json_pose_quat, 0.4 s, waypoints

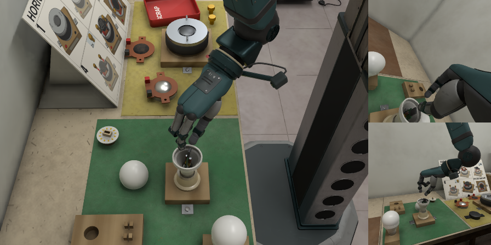R 339 283 152, 24 22 -95, 69 65 32, 4, tips 16 33 125, 16 61 125, 7 43 74. Camera 347 722 736, 0 -64 -77, -100 0 0
{"arm": {"position": [0.339, 0.283, 0.152], "rotation": [0.067, 0.390, 0.906, 0.150], "gripper": 0.004, "thumb": [0.016, 0.033, 0.125], "index": [0.016, 0.061, 0.125], "middle": [0.007, 0.043, 0.074]}}

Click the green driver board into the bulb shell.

{"arm": {"position": [0.336, 0.283, 0.140], "rotation": [0.137, 0.245, 0.959, 0.026], "gripper": 0.010, "thumb": [0.016, 0.029, 0.125], "index": [0.016, 0.065, 0.125]}}
